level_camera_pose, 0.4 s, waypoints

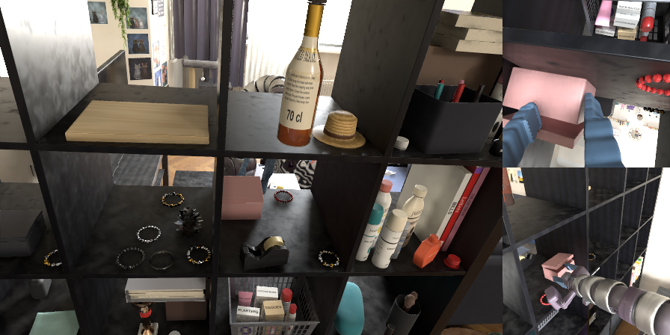R 85 614 901, -17 45 -88, 93 35 0, 67. Camera 660, 5 51 86, 100 -9 0
R521653475483545412593535500067

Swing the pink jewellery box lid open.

R522646473490544411597525502066
